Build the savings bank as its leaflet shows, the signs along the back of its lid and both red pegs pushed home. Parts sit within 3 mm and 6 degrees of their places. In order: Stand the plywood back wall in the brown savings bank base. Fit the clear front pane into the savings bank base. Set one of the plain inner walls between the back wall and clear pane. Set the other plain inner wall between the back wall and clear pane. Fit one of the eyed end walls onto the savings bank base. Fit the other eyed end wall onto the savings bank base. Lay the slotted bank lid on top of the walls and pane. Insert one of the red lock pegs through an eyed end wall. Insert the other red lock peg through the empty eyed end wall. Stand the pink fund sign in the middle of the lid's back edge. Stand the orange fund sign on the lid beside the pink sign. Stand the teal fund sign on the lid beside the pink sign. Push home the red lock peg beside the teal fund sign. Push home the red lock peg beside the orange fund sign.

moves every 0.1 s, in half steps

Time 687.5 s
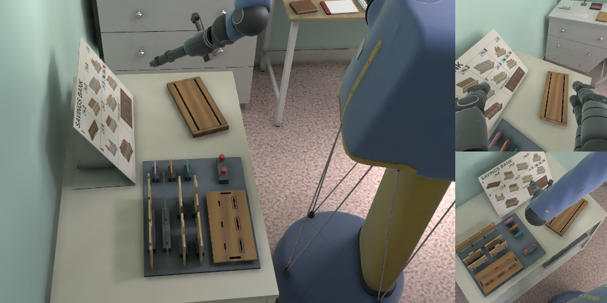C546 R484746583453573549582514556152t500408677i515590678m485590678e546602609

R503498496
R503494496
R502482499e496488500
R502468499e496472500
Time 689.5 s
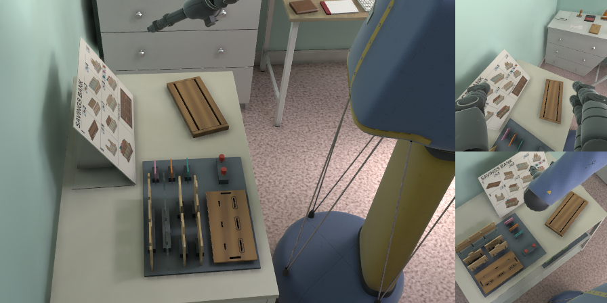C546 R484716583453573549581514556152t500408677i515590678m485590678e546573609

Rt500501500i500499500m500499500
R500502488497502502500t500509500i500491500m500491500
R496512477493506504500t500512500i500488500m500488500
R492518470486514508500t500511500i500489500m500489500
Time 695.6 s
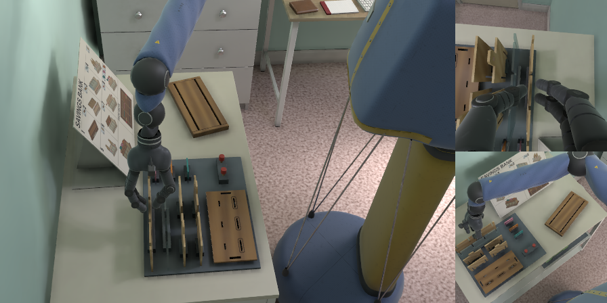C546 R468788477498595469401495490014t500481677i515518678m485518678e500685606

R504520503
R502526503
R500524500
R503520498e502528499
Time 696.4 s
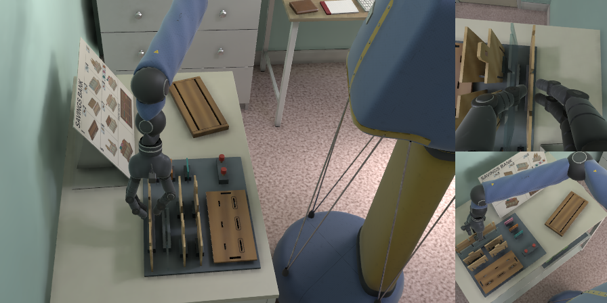C546 R468796478498595468401494490014t500481677i515518678m485518678e500693607

Rt500504500i500496500m500496500
Rt500505500i500495500m500495500
Rt500505500i500495500m500495500
Rt500505500i500495500m500495500
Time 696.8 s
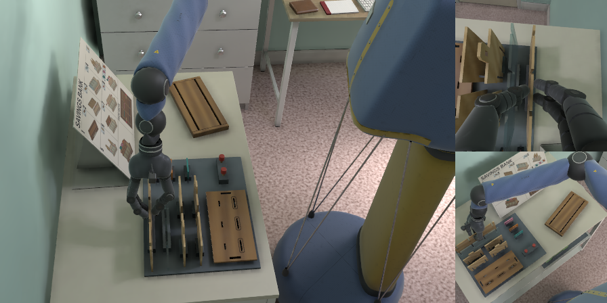C546 R468796477498595468401494490005t500486677i515513678m485513678e500693607

Rt500505500i500495500m500495500
Rt500501500i500495500m500495500
Rt500506497i500495498m500495498
Rt500517491i500487494m500487494
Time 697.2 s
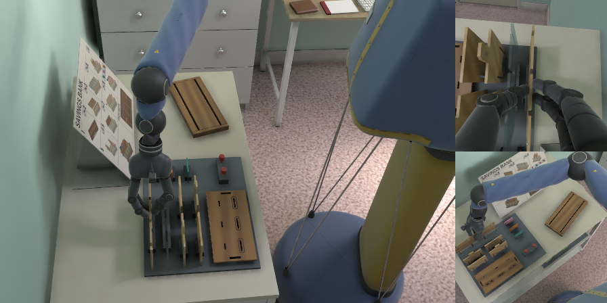C546 R468796478498595468401494490001t500487677i515510679m485511679e500693607

Rt500529484i500480489m500480489
Rt500530482i500478488m500478488
Rt500530482i500478488m500477488
Rt500529483
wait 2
R503480501
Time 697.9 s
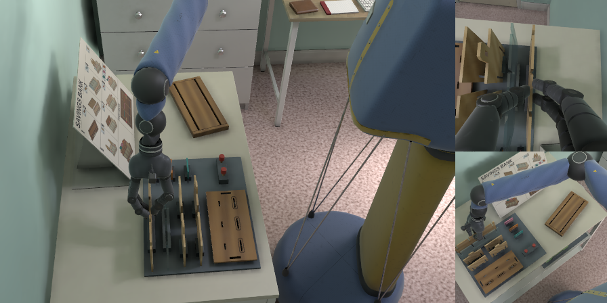C546 R468796477498595468401494490000t500489676i515510677m485510678e500693607

R503464501
R501462502
R498472508
R492476530497500504500
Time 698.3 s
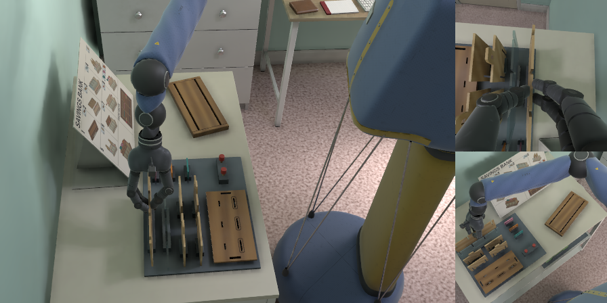C546 R467789478497595468401494490000t500489676i515510677m485510678e500690608

R487474553497498506500e496488566
R485472580493498508500e496486594
R485472596493498508500e501488616
R488474605493496508500e507498622
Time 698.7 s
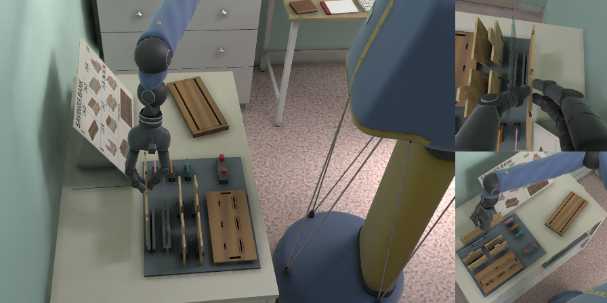C546 R464784494492593464401487490000t500489676i515510677m485510678e499686628

R493476605492496507500e514496627
R497482605492498507500
R503486606495498507500
R506488604497496506500e530500614
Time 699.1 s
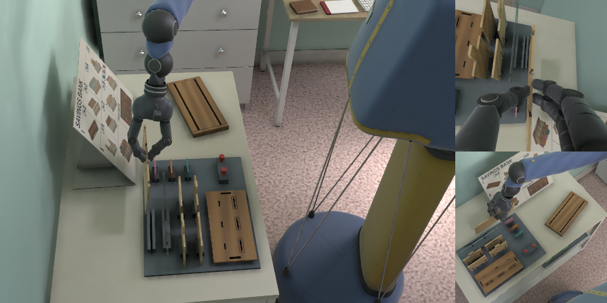C546 R463780517487590459403481489000t500489676i515510677m485510678e504686655

R509490605497496504500e533494608
R513492605498496501500e537498603
R516494606498496501500e543498604
R519496604500494500500e544500595
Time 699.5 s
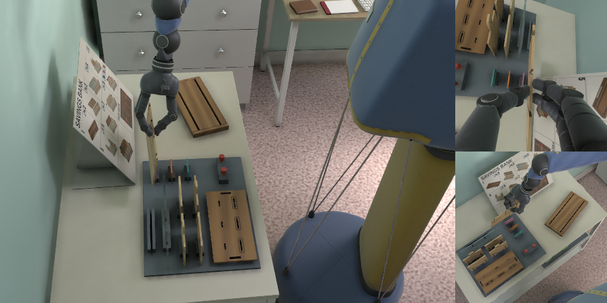C546 R465779541485589457403478486000t500489676i515510677m485510678e512685679

R522500605502494499500e547500591
R523502602503494498500e548496585
R526506603504492495500e551496582
R527504602504492495500e549488575
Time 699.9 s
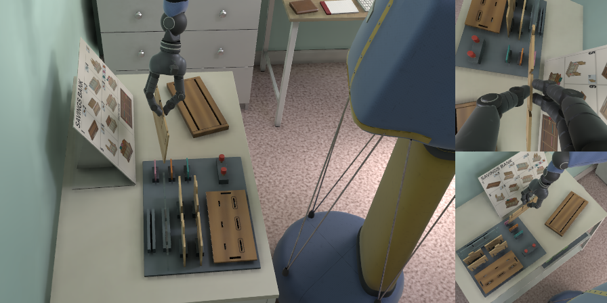C546 R470779564488590458404479481000t500489676i515510677m485510678e523684698

R532510601505492493500e548490569
R531512600505492493500e547494563
R530510598507490492500e549494558
R534518598508488491500e545494551
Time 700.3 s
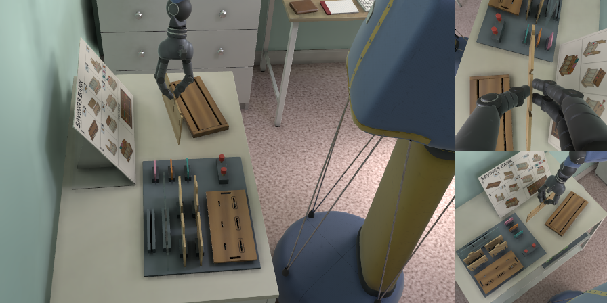C546 R477782587495592460405484474000t500489676i515510677m485510678e534682712

R535522595508488491500e542494545
R533524587508488489500e534496536
R527518577507490492500e526494529
R521520550505492493500e516502516
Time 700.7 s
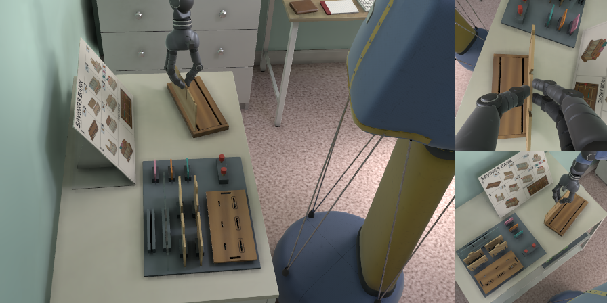C546 R484788606505593465406492466000t500489676i515510677m485510678e542680721

R514510529e508502509
R507504512503496498500
R506502506
R503500501
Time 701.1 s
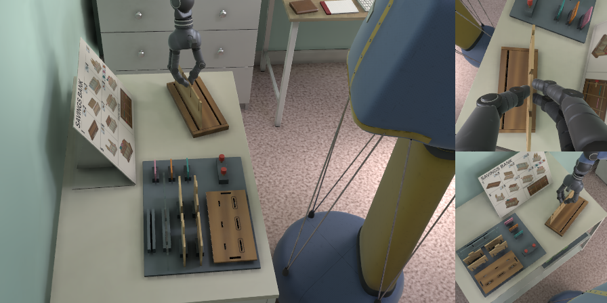C546 R486790611508594467407494463000t500489676i515510677m485510678e543680722

hold
hold
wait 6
R503496496
hold
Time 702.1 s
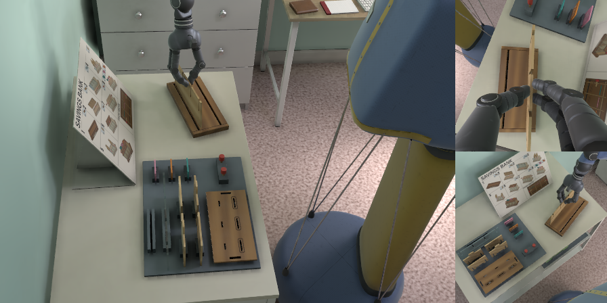C546 R486790611508594467407494463000t500489676i515510677m485510678e543680722

hold
hold
R498496497
R495496498499502503500
R496500497
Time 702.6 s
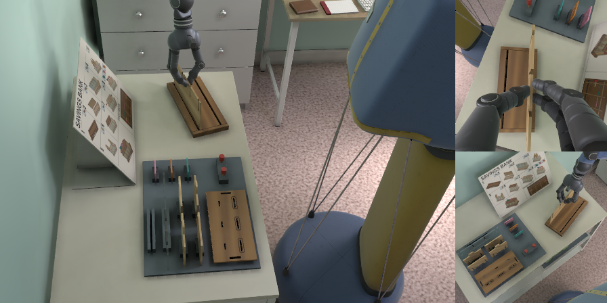C546 R485790611507594466407494463000t500489676i515510677m485510678e543680722

R502508499
R502510499
R502508499
R501504502
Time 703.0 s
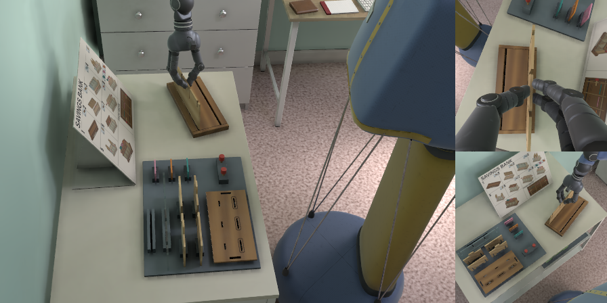C546 R485792611506594466407493464000t500489676i515510677m485510678e543682722

R499500503
R500500500501500502500
R503502496504500503500
R504506495
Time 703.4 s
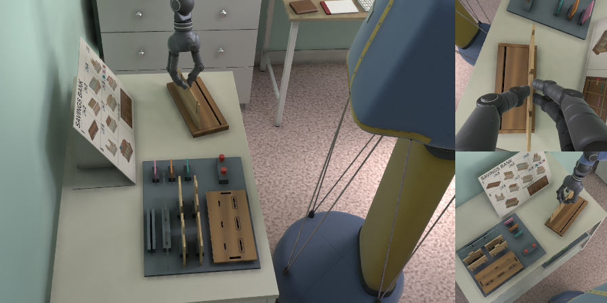C546 R485794611506594467407493464000t500489676i515510677m485510678e543682722

R503506494503500501500
R503504494503500501500
R503500496
hold
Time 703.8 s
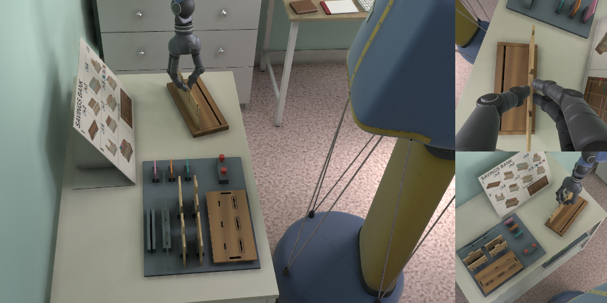C546 R485795611505595469407493464000t500489676i515510677m485510678e542683721

R502498499
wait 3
Rt500515493i500488495m500488495
Rt500499500i500499500m500499500
R503498496t500498500i500501500m500501500
Rt500498500i500503500m500503500
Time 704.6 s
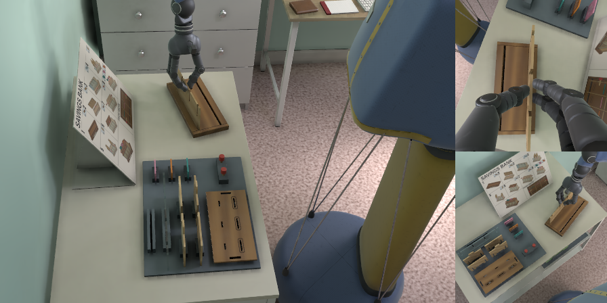C546 R485795611505595469407493464002t500486676i515511678m485511678e542683721

Rt500497500i500504500m500504500
Rt500496500i500506500m500506500
Rt500495500
Rt500497500
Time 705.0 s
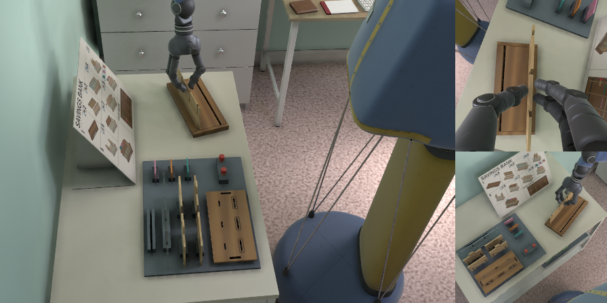C546 R485795611505595469407493464011t500483676i515516678m485516678e542683721

hold
hold
hold
hold
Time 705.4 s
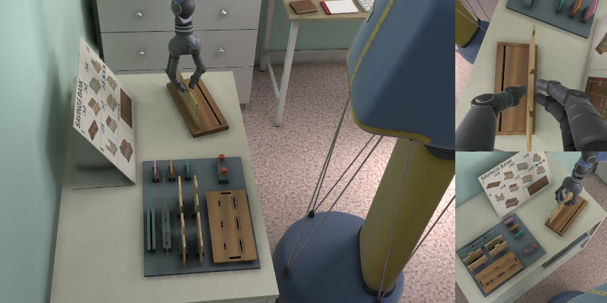C546 R485795611505595469407493464014t500481676i515517678m485517678e542683721

hold
R502480499
R502462499
R502460495
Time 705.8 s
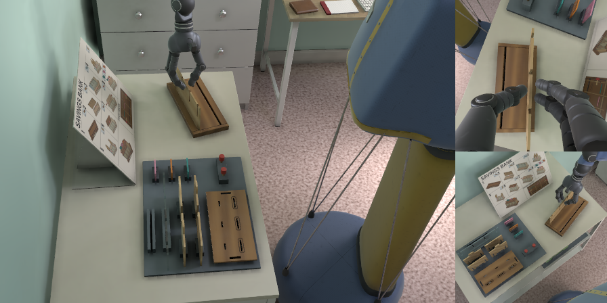C546 R485791611505595469407493464014t500481676i515517678m485517678e543681722

R503470489
R501472474497502502500e495490498
R500470454493504504500e495492496
R500468431489506504500
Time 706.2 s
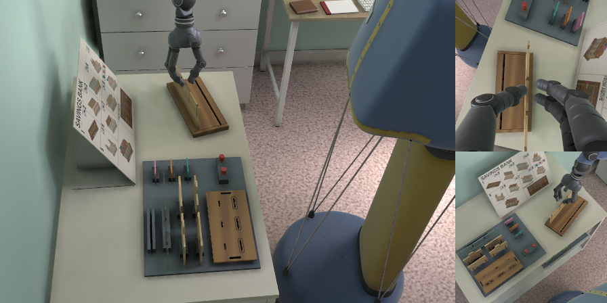C546 R485785606503594466407491465014t500481676i515517678m485517678e542679721

R502466414484506504500
R501468403482508505500
R499468400482508505500e482522480
R498474395482506505500e475522473
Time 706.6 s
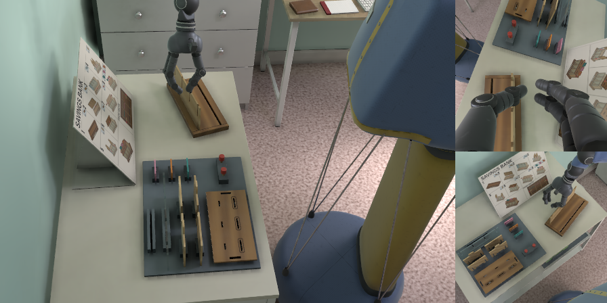C546 R484779586498590456405484472014t500481676i515517678m485517678e538682716

R496476395482506505500e473522469
R497482394484506504500e470528464
R497484394486506503500e467528457
R497490394488506502500e466534452
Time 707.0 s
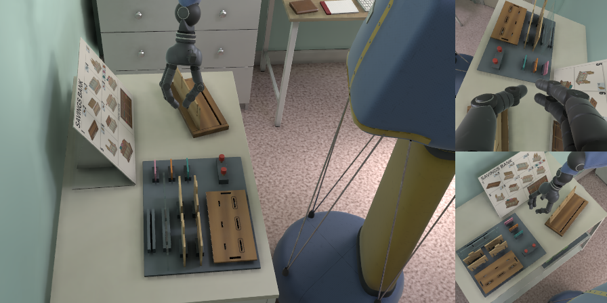C546 R483775563494584446405479478014t500481676i515517678m485517678e530687707

R495492393488506502500e463530447
R495498393488506500500e462532441
R496500392490506499500e461532435
R495500393492504498500e461526430
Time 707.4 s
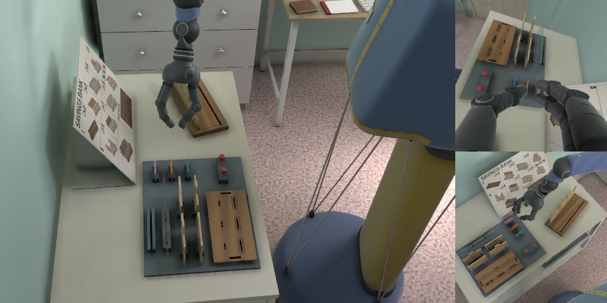C546 R481774540492580440404478484014t500481676i515517678m485517678e521692693

R495508393494504497500
R496512392495506496500
R497512394497506495500e463526410
R496516395498506492500e465520405
